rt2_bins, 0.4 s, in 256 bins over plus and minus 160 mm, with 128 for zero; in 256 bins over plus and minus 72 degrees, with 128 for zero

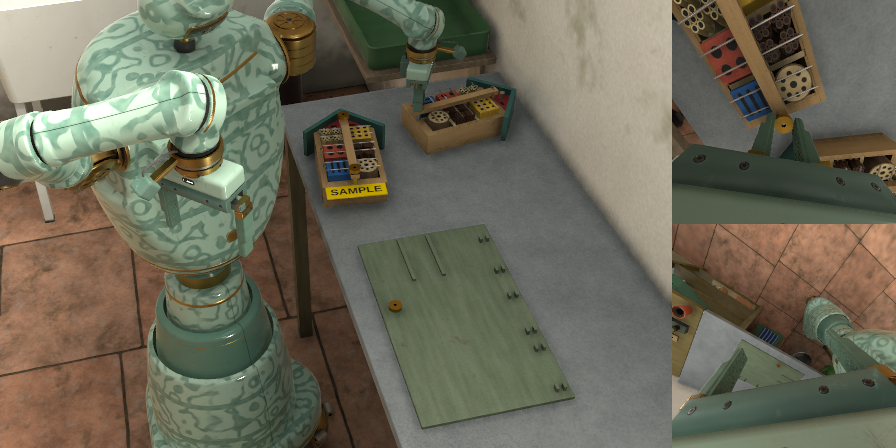R 441 -261 455, -1 0 -100, -96 -27 1, 110. L 122 578 103, 0 0 -100, 51 -86 0, 25. Base. Camera 1196 -760 1262, -53 52 -67, 71 70 -2

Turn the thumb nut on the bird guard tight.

0 128 128 128 128 128 128 0 128 128 128 128 128 78 217 128 128 128
